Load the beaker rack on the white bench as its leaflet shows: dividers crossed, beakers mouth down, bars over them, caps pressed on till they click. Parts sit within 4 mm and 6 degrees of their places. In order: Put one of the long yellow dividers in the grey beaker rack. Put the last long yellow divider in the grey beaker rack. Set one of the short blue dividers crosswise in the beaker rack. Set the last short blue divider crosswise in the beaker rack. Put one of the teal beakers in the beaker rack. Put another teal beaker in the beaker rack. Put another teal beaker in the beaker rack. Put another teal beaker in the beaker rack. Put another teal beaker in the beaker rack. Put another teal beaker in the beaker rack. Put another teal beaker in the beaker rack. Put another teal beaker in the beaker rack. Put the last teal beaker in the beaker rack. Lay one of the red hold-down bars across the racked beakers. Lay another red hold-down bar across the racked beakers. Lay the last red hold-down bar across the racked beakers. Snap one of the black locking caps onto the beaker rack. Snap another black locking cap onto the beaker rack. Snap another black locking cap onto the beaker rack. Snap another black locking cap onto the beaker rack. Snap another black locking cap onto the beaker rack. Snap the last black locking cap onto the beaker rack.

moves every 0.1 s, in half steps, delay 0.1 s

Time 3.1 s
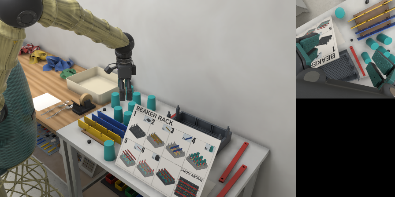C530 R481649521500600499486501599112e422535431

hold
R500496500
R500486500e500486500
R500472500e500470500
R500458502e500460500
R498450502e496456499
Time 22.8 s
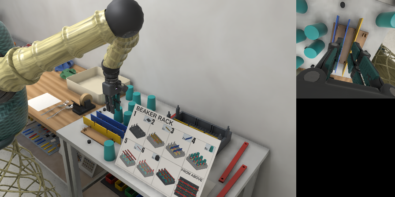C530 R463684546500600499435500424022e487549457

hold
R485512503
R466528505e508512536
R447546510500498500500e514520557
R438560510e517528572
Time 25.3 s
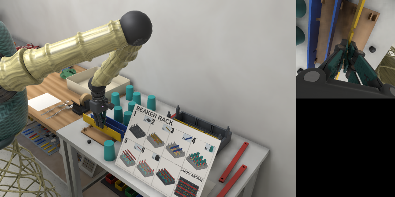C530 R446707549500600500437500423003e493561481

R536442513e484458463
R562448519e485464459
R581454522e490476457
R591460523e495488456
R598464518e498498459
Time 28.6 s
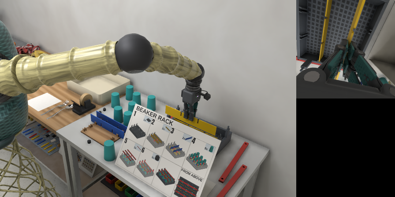C530 R557684530500600499436499423003e494571444

hold
R499514502502500501500
R499534502e507524501
R500550500502500504500
R500556500505500507500
R500554500
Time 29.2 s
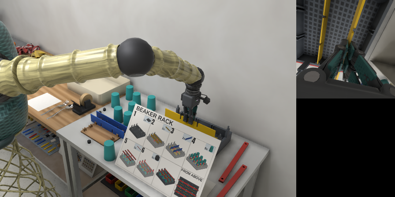C530 R557692530497600500436498423003e496578445

R497544500
R497528500503500500500
R497518500
R501512498
R504510498
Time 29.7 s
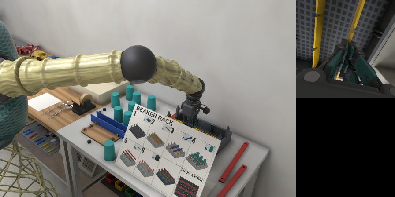C530 R557702530496600502436499423003e497582446

R501514498
R500520500498500499500
R496526502495500496500e504510511
R495528503495500493500
R496532505497500495500
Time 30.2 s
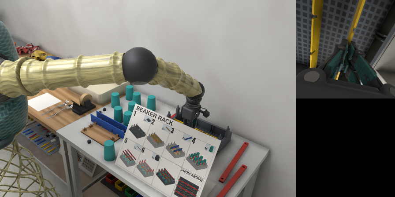C530 R557708530498600500436499423003e498584449

R496532502
R496528502498500499500
R499518502
R499506502
hold
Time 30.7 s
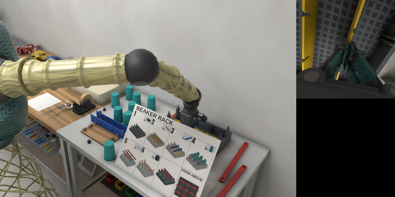C530 R557715530499600499436499423003e499586452

hold
R499500502500500500516
R499500502
hold
hold
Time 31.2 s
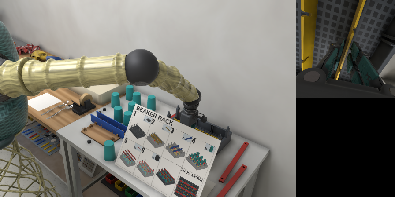C530 R557715531500600499436499423022e499586452

hold
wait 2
R500478500
R497456500
R482440506e490468478
R461436511e487462475
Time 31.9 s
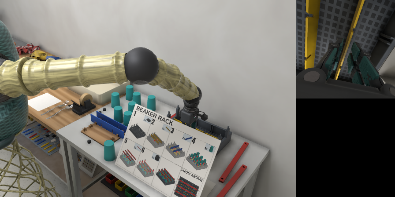C530 R556709530500600499436499423022e498582449

R438436520e484454479
R417444526e483450483
R404450529e483452486
R401458529e485458493
R400464530e486460498
